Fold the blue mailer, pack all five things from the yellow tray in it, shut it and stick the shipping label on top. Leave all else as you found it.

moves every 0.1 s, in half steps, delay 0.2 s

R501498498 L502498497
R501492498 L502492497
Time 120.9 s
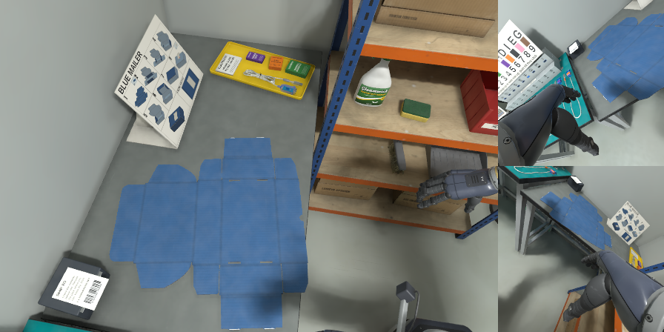C558 R626700342500600500401500515096t515488623i521606624m504606625r487607622l472604602e671709301 L540690261500600500599500485096t515512623i521394624m504394625r487393622l472396602e614685216

R502480497e499482502 L501480498e500480500
R502466497e504466495 L501466498e500466500
R502464497e504460495 L502462497e501462498
R502472497e502472497 L502474497e501472498
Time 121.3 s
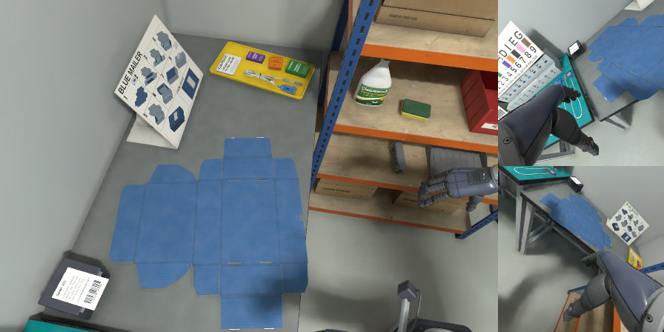C558 R625698342500600500401500515096t515488623i521606624m504606625r487607622l472604602e671708302 L540689261500600500599500485096t515512623i521394624m504394625r487393622l472396602e614683216

L501488498
L501498498
hold
hold
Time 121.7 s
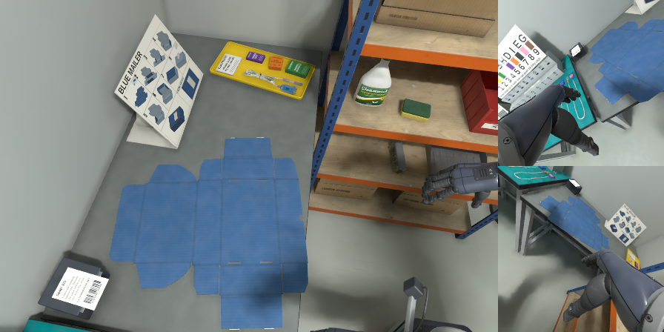C558 R626693342500600500401500515096t515488623i521606624m504606625r487607622l472604602e671702301 L540683261500600500599500485096t515512623i521394624m504394625r487393622l472396602e614677216

hold
hold
R499500502500502500500
R488504509496508499500
R474508515491514496500
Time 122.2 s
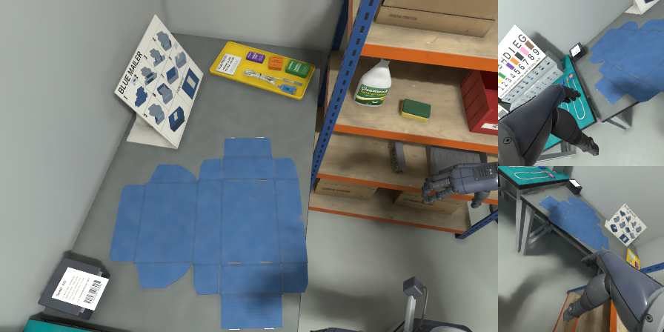C558 R626693342500600500401500515096t515488623i521606624m504606625r487607622l472604602e671702301 L540683261500600500599500485096t515512623i521394624m504394625r487393622l472396602e614678216

R459514522488522493500e474494515
R444520528486528492500e464492515
R431524529486532492500e458490516
R416526525486538489500e449486515
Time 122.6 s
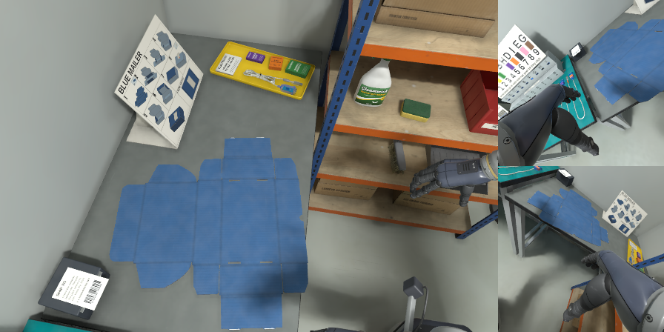C558 R618695346504600492404506528096t515488623i521606624m504606625r487607622l472604602e668701304 L540683261500600500599500485096t515512623i521394624m504394625r487393622l472396602e614677216

R402528517487540488500e441482509
R392528507492540487500e436480502
R385528494497540488500e432476491
R380526478500538490500e430474480
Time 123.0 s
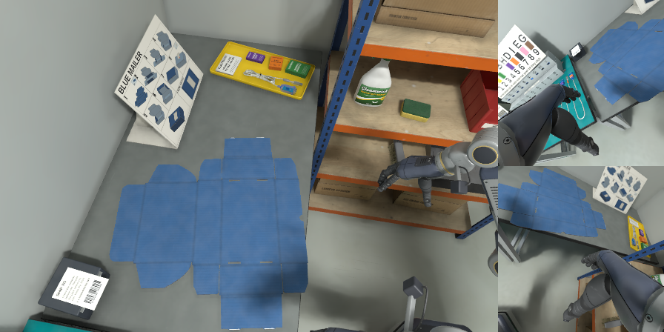C558 R599702351509597479416519552096t515488623i521606624m504606625r487607622l472604602e657698307 L540683261500600500599500485096t515512623i521394624m504394625r487393622l472396602e614678216

R381522462504534491500e432472471
R385518450510530493500e435470464
R392514437512526497500e442470457
R404510431513520500500e451470456
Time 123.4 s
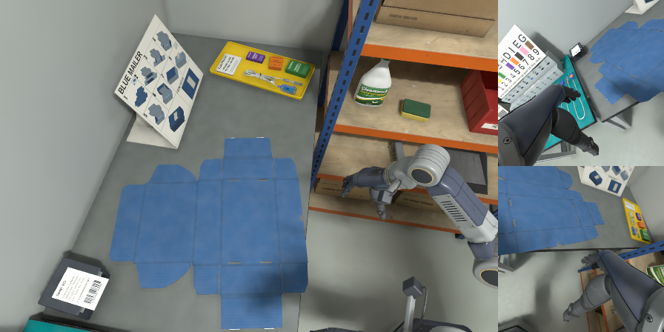C558 R573708346511596476435525572096t515488623i521606624m504606625r487607622l472604602e642692304 L540683261500600500599500485096t515512623i521394624m504394625r487393622l472396602e614678216

R418504429514514501500e458472456
R435500434513510502500e468476459
R450498443509506504500e476480465
R467498458506504505500e484486475
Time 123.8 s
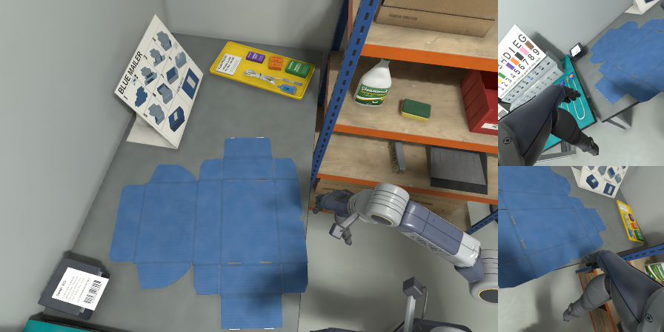C558 R552710331510598484446519582096t515488623i521606624m504606625r487607622l472604602e631686294 L540683261500600500599500485096t515512623i521394624m504394625r487393622l472396602e614678216

R482498474
R494498491502500501500
hold
hold
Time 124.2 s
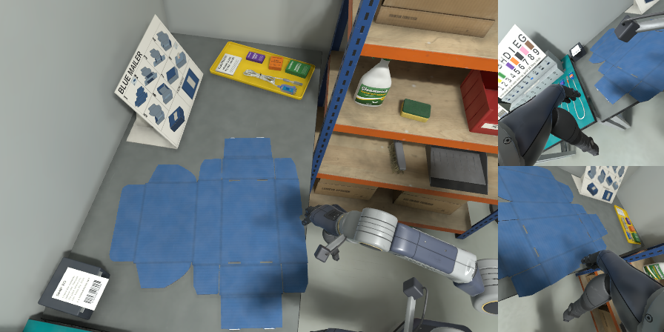C558 R545710324507599488448514584096t515488623i521606624m504606625r487607622l472604602e627683289 L540683261500600500599500485096t515512623i521394624m504394625r487393622l472396602e614678216

hold
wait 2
R504498498
R505496496
hold
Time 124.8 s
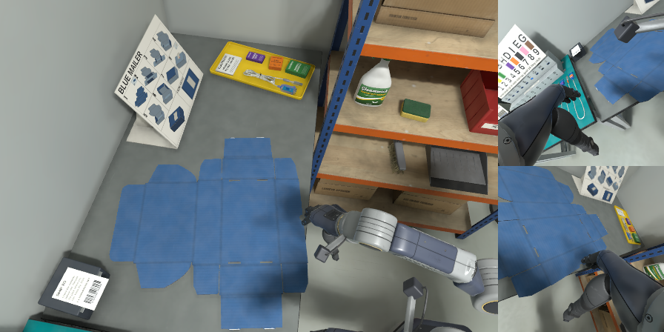C558 R546710324507599488448514584096t515488623i521606624m504606625r487607622l472604602e627683289 L540683261500600500599500485096t515512623i521394624m504394625r487393622l472396602e614678216

hold
hold
B501498501
B505493502
B511486504
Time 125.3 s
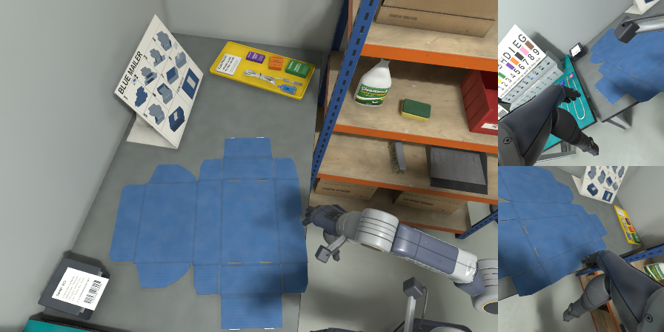C558 R546710324507599488448514584096t515488623i521606624m504606625r487607622l472604602e627683288 L540683261500600500599500485096t515512623i521394624m504394625r487393622l472396602e614678216

R499502504 B518478507
B523470509
B528464511
B532459513
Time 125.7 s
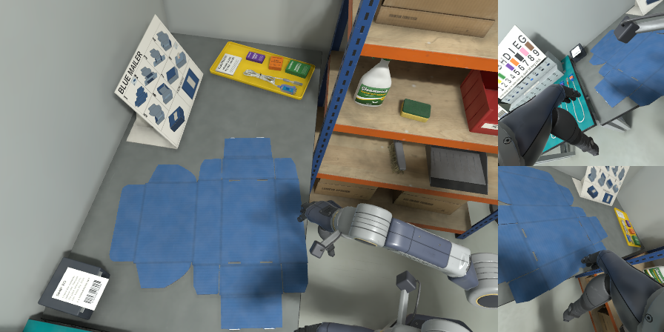C558 R542709327507599488447514584096t515488623i521606624m504606625r487607622l472604602e623683294 L537683264500600500599500486096t515512623i521394624m504394625r487393622l472396602e611678221

B536455515
B539451516
B541448516
B541447516
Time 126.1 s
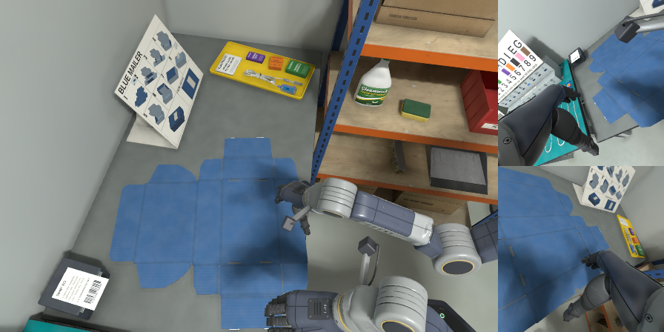C558 R527710342508599488444514581096t515488623i521606624m504606625r487607622l472604602e610683311 L524683279500600500600500490096t515512623i521394624m504394625r487393622l472396602e600678238

B542447517
B541448517
B540450516
B537453515
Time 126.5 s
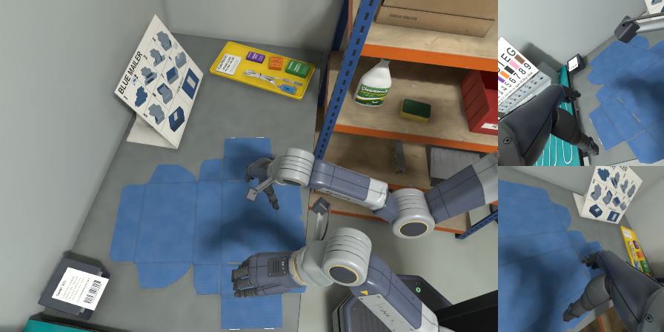C558 R509710357509599488440514579096t515488623i521606624m504606625r487607622l472604602e591683332 L509683294500600500600500495096t515512623i521394624m504394625r487393622l472396602e586678258

B534457513
B529462512
B525468510
B520474508
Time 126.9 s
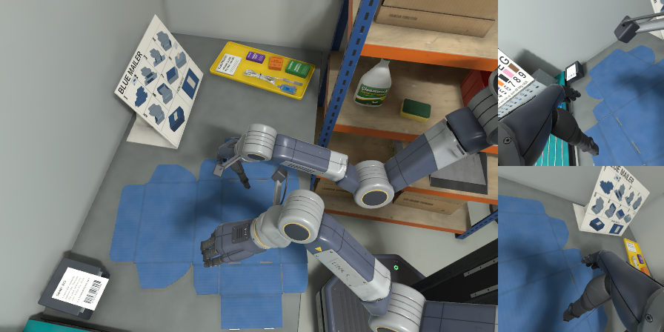C558 R487710374509599489436515576096t515488623i521606624m504606625r487607622l472604602e573683350 L491683311500600500600500500096t515512623i521394624m504394625r487393622l472396602e571678277

B514481506
B508489504
hold
hold
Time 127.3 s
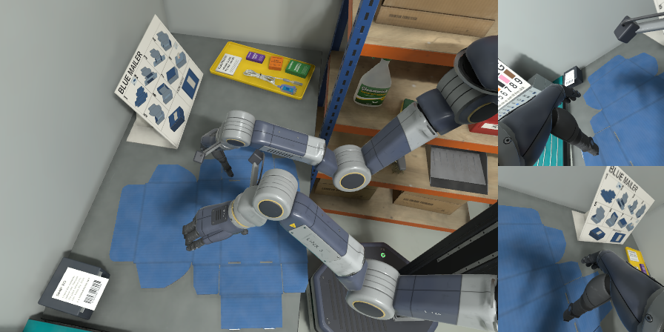C558 R476710381510599489434515574096t515488623i521606624m504606625r487607622l472604602e563683360 L482683319500600500600500503096t515512623i521394624m504394625r487393622l472396602e563678286

hold
hold
hold
hold
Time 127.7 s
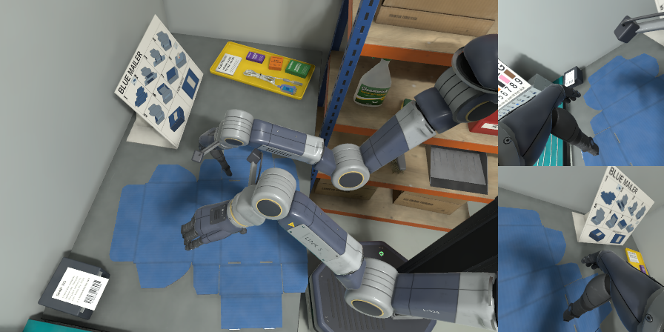C558 R476709381509599489434514574096t515488623i521606624m504606625r487607622l472604602e563683361 L482683318500600500600500503096t515512623i521394624m504394625r487393622l472396602e562678287

hold
hold
hold
hold
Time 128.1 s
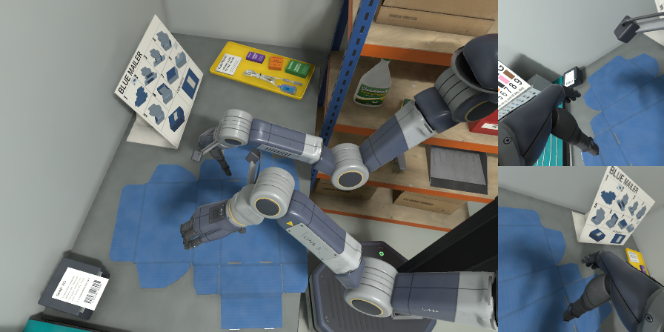C558 R476710382509599489434514574096t515488623i521606624m504606625r487607622l472604602e562683361 L481683319500600500600500503096t515512623i521394624m504394625r487393622l472396602e562678287

hold
Ri499500500m500490500r500497501
Ri497500500m500466493r500476499l501488505
Ri495500500m501446471r501442481l505457504
Ri495500500m502453457r502441455l507438480
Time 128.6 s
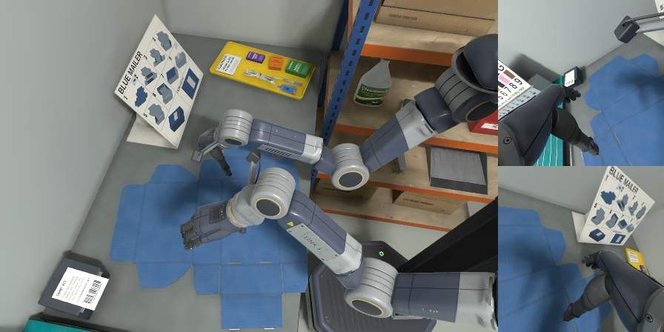C558 R476710382509599489434514574096t515488623i521606624m504604625r487606622l472604602e562683361 L481683319500600500600500503096t515512623i521394624m504394625r487393622l472396602e562678287

Rm502475463r503465451l505452456
Rm501493482l502481460
Rm500498493l501499477
Rm500500495l501500495
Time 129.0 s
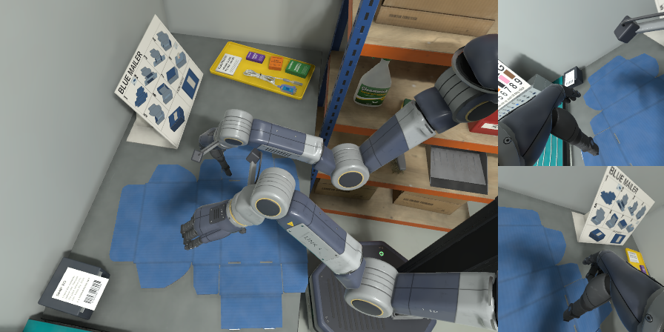C558 R476710382509599489434514574073t515488623i516605624m505547589r489542589l478546594e562683361 L481683319500600500600500503096t515512623i521394624m504394625r487393622l472396602e562678287

Rr500501496l500501496
Rr500500498l500500498
Rr500500498
Rr500500499l500500499
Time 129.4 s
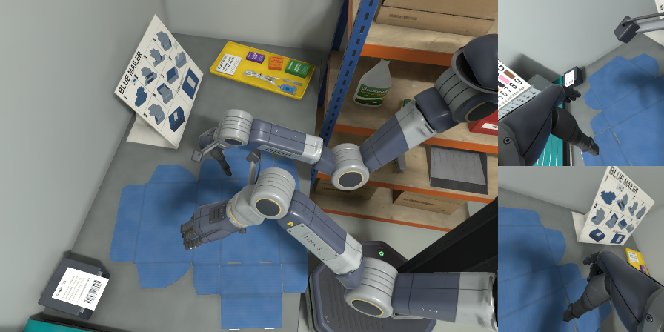C558 R476710382509599489434514574072t515488623i515605624m506544576r490539570l479538562e562683361 L481683319500600500600500503096t515512623i521394624m504394625r487393622l472396602e562678287

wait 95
R501510506500504500500t500504501i500490502 L512520507500516500500
R499522514498506499500t500512502i500483499 L522540514498532499500
R500526517498508499500t500511501i500485496 L527548518498538499500
R498524516498508499500t500511499i500488488 L527548518498538499500
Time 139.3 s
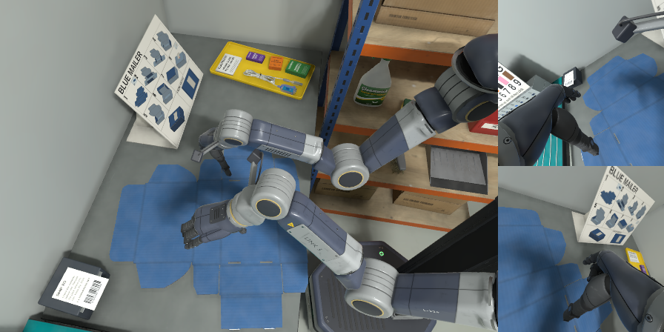C558 R476711382509599489435514574069t515489623i515603624m506544575r490540567l478539559e562683361 L482685319500600500600500498096t515512623i521394624m504394625r487393622l472396602e563679287

R498526516498508499500t500509494i501489485 L527550518500538497500
R500526517499508502500t500511487i500496492 L525548516501538498500
R500526517500508500500t501511484i501497494 L525548516501538498500
R500524517498508499500t499505491 L527548518498538499500
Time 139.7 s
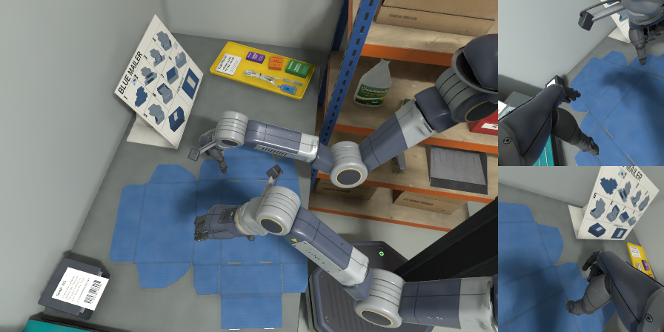C558 R475716385510599487439516577046t515503624i515583616m506544575r490540567l478539559e562683363 L487694323501600498596498473096t515512623i521394624m504394625r487393622l472396602e569685283

R498522516498508499500t500502497i500500499 L527548518498538499500
R498526516498508499500t500504499i500496499m500500499r500500499 L525548516500538497500
R500526517498508499500t501502498i500499500 L525548516500536497500
R498524516499508502500t500503499i501496499 L525548516498536499500
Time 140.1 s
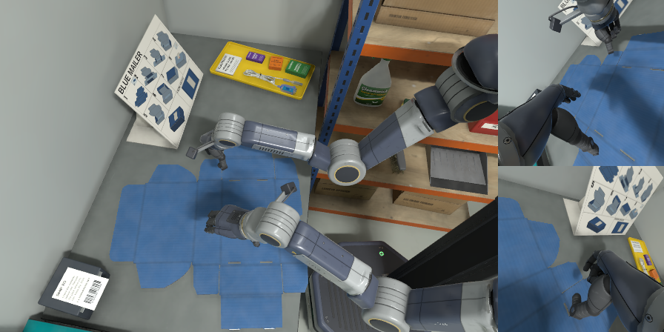C558 R474723390510598485444518581032t515514609i516578608m506544575r490540567l478539559e561683364 L493707327502600497582497443096t515512623i521394624m504394625r487393622l472396602e573689280

R498524516500508500500t500500498i500502500 L527548518500538500500
R500526517498508499500m500500501 L527546518501538498500
R500524517498508499500t500499499 L527548518500538497500
R497524518500506500500 L527548518498538499500
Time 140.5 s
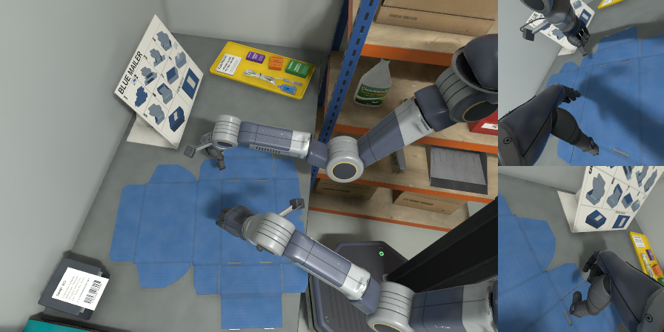C558 R473729394510598484450519584027t516517608i517575607m506544574r490540566l478539559e560682366 L498718331502600495562495422096t515512623i521394624m504394625r487393622l472396602e576691278

R497526518500506500500 L525548516498538499500
R499524514498508499500 L524546515500536497500
R501512508 L518542513501526498500
L514536508500516500500
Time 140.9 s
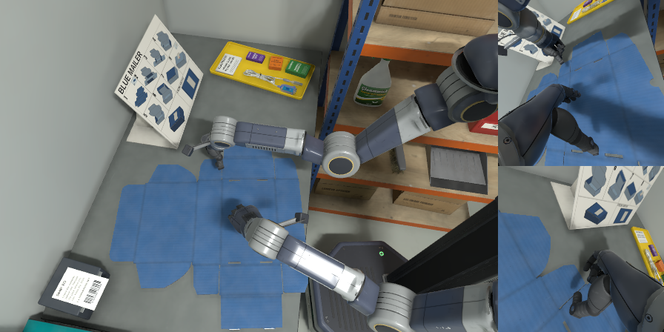C558 R472735398510598482454520587029t516517607i516578607m506544575r490540566l478539559e558680369 L504728335502600493537493407096t515512623i521394624m504394625r487393622l472396602e576691278

L509532502500508500500
R504498498 L503528500
L502522497
L505520496
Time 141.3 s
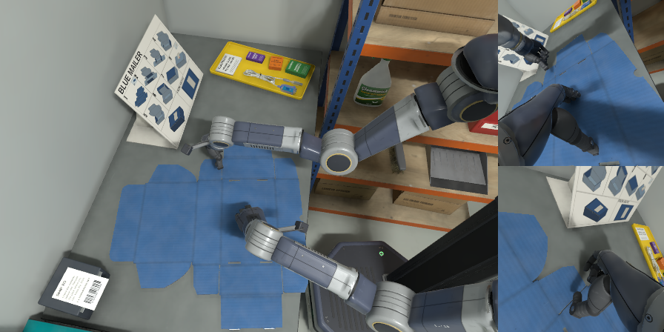C558 R472737399510598481457521588029t516517607i516578607m506544575r490540566l478539559e557679370 L506736338502600494523493403096t515512623i521394624m504395625r487393622l472396602e576691278

Lm499497501
hold
hold
Lm498495502
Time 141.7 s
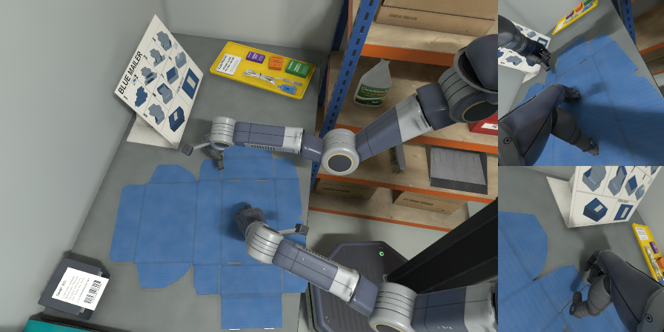C558 R473737398510598482456521588029t516517607i516578607m506544575r490540566l478539559e557679370 L506737338500600496523496403096t515512623i521394624m505396624r487393622l472396602e576691278

R500500500
R499500502 L505518496m498494502
Lm498494501
L505520496m497493500
hold
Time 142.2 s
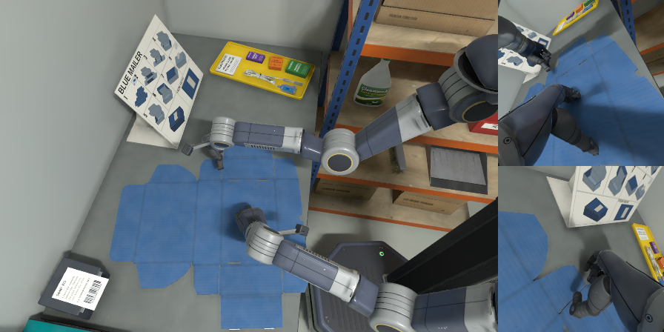C558 R472737399510598482456521588029t516517607i516578607m506544575r490540566l478539559e557679370 L506737338500600497523497403096t515512623i521394624m505396626r487393622l472396602e576691278

Lm497493500
R500510500 Lm497492500
R498528499
R499532494 Lm497492499
R500516487
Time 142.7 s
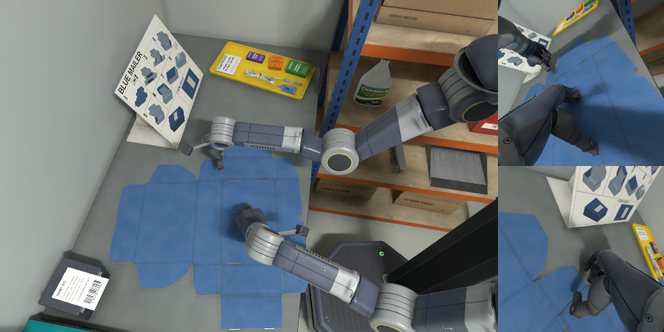C558 R472737399510598482456521588029t516517607i516578607m506544575r490540566l478539559e557679370 L506737338500600497523497403096t515512623i521394624m505395626r487393622l472396602e576691278

R502492484500498503500 Lm497491499
R504472488502494501500
R504460488502490501500i500497500
R503456482502488501500i501495500
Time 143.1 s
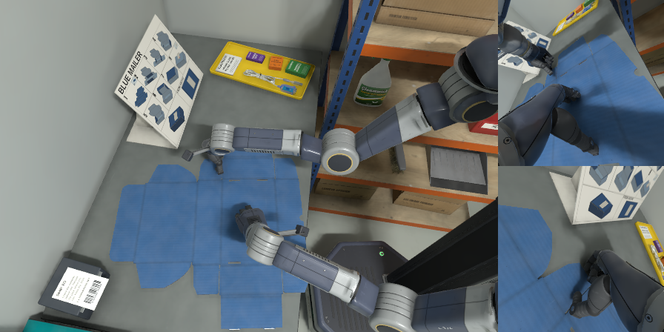C558 R472740397509598482456520588030t516517607i516580608m506544575r490540566l478539559e558680369 L506737338500600497523497403096t515512623i521394624m504395625r487393622l472396602e576691278

R504458475502488501500 Lm497491500
R504462468502488501500i501493499
R504468461501486498500
R505476454501486498500i501492498 Lm497490499
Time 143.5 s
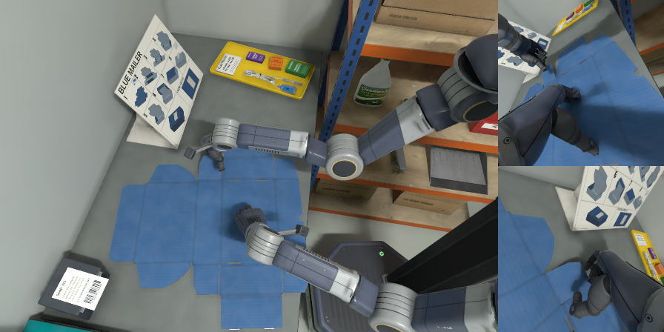C558 R473732395509598484450518585031t516517607i515582608m506544575r490540566l478539559e560682367 L506737338500600497523497403096t515512623i521394624m504395625r487393622l472396602e576691278

R505486449500486500500i501492499
R507494448500486500500i501493500
R508504449501486498500
R508510449501488498500i500498502
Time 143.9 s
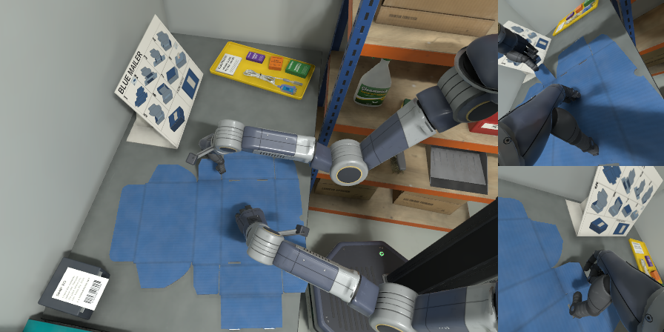C558 R473723386508599488442515580029t516517607i516577605m506544575r490540566l478539559e562683363 L506737338500600497523497403096t515512623i521394624m504394625r487393622l472396602e576691278

R510522453501482498500i499501503
R511536456503474500500i499503503
R511550461503468502500i499505504
R507546463505466506500i499504502
